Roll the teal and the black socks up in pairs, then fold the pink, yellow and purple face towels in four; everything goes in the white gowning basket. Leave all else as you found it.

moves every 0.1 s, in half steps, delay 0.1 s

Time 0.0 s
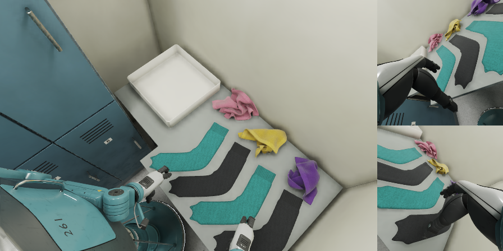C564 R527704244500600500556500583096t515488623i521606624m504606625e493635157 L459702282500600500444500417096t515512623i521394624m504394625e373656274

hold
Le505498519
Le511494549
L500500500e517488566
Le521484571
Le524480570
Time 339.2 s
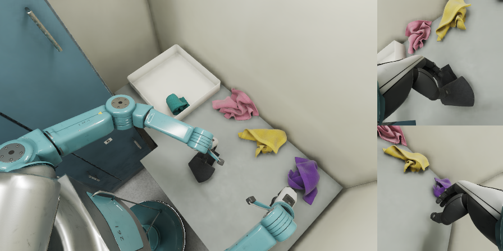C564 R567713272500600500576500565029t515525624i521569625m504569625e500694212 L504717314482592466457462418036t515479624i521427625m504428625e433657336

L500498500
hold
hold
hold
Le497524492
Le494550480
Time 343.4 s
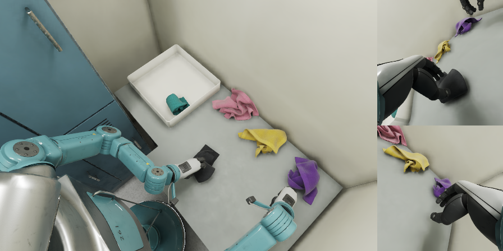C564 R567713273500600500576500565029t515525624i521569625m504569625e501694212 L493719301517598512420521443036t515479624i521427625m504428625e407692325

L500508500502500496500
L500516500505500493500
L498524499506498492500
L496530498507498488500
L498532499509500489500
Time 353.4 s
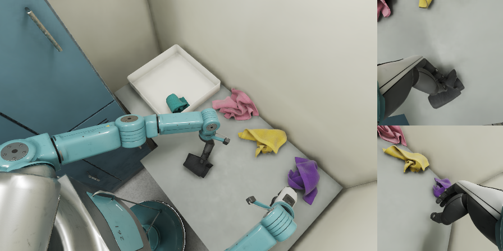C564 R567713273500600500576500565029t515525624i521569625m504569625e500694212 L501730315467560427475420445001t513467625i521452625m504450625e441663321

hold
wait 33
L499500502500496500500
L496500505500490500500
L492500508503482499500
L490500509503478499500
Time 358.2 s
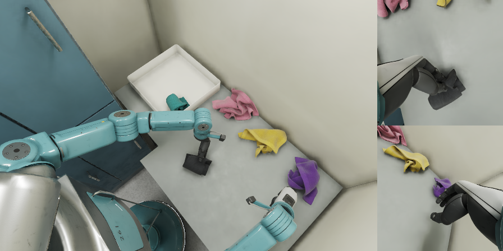C564 R567713272500600500576500565029t515525624i521569625m504569625e500694212 L499730318481566427483425436001t512467625i521451625m502450625e431669329

L503498512521500496500t503516500i501478500m501481500
L503498512519500495500t501515500i500484499m501487500
L501498512519500495500t500505500i500494499
L501498512519500495500m500498500
L503498512519500495500t500499500
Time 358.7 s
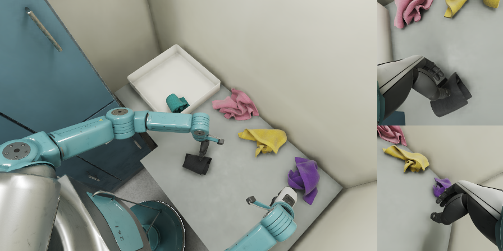C564 R567713273500600500576500565029t515525624i521569625m504569625e500694212 L499730322485579441480439423039t515481625i521426625m504427625e428670332

L504498511519500495500
L504496511519500495500
L503496512519500495500
L503498508512500497500
hold
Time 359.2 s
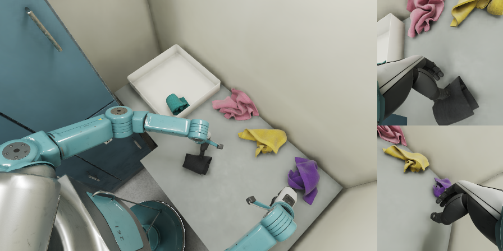C564 R567713273500600500576500565029t515525624i521569625m504569625e500694212 L500730325489589456478455414038t515480625i521426625m504427625e427670333

hold
hold
hold
hold
L499496502t500506500i500494500m500494500
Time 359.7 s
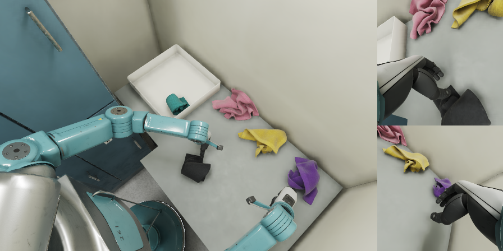C564 R567713273500600500576500565029t515525624i521569625m504569625e500694212 L501730326489590458478457413038t515480625i521426625m504427625e427670333

L500492504t500511500i500489500m500489500
L500484504i500491500
L500480504503500499500
L501474503504500500500
L500472500504500500500
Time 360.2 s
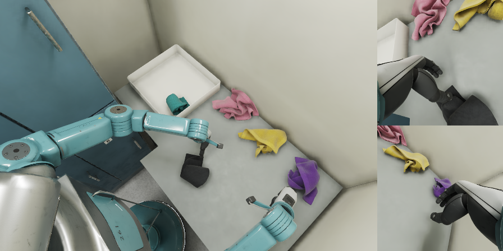C564 R567713273500600500576500565029t515525624i521569625m504569625e500694212 L501727326490590459478457412059t515490625i521416625m504416625e427669334

L501470498504500500500
L501470498505500498500
L499472497
L499476497503500499500
L499482497
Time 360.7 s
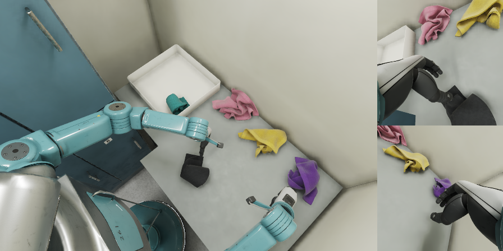C564 R567713273500600500576500565029t515525624i521569625m504569625e500694212 L501719326491592462477461411060t515491625i521416625m504416625e427666336

L500488500502500501500
L500494500
hold
hold
hold
hold
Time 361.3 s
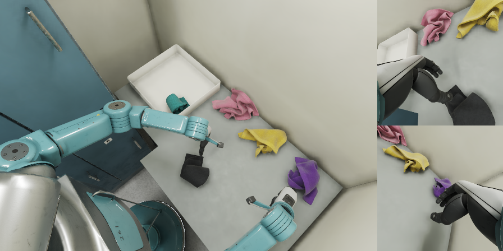C564 R567713273500600500576500565029t515525624i521569625m504569625e500694212 L501716326490593464477462410060t515491625i521416625m504416625e427665336

Le498524484
L500498500e498544471
Le499548462
L500500500e502542461
Le503538458
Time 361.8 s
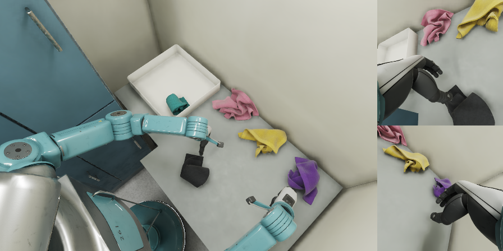C564 R567713273500600500576500565029t515525624i521569625m504569625e500694212 L501716326490593463477462410060t515491625i521416625m504416625e427672331

Le504536456
Le506532457
hold
hold
hold
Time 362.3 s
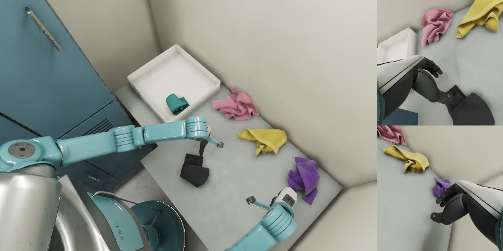C564 R567713273500600500576500565029t515525624i521569625m504569625e501694212 L501716326490593463477462410060t515491625i521416625m504416625e428680321

L496502494503500497500
L494502484508502497500
L490502474513504495500e485508504
L487502466518506495500e482506512
L484504458521508492500e479508513
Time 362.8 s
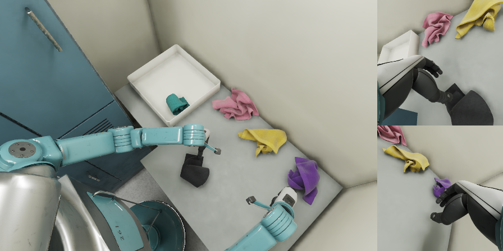C564 R567713272500600500576500565029t515525624i521569625m504569625e501694212 L499716322493595471474470408060t515491625i521416625m504416625e426682321

L482506453524508491500e483508510
L479504449526510492500e488504508
L479504449523510493500e492508499
L479504449523508493500e494512489
L479506447524508491500e496514483
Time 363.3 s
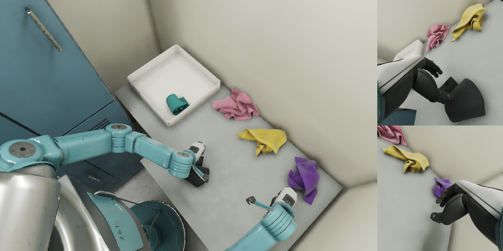C564 R567713273500600500576500565029t515525624i521569625m504569625e501694212 L494718311499600492465493407060t515491625i521416625m504416625e422684323

L480506450526508492500
L483506449524510491500e492528464
L488504453519510491500e465568410
L485504465518506495500e457570405
L482506477517502496500e472536444
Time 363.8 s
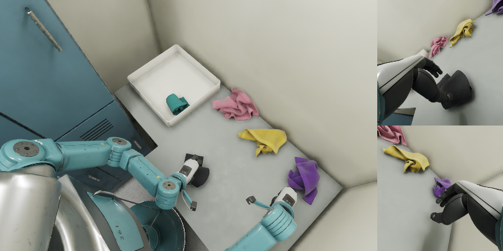C564 R567713273500600500576500565029t515525624i521569625m504569625e501694212 L490719298508599513458515410060t515491625i521416625m504416625e418692313

L490504483512502497500
L495502487507502499500
L499502493503502499500
hold
L499500502
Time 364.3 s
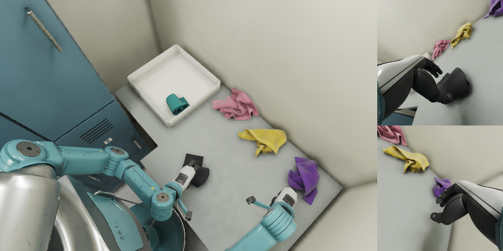C564 R567713272500600500576500565029t515525624i521569625m504569625e500694212 L488720295511597521457523413060t515491625i521416625m504416625e415697305

hold
hold
L500504500503500499500t500494500i500505500m500505500
L500510500505500498500
L501518498508500497500m500505500
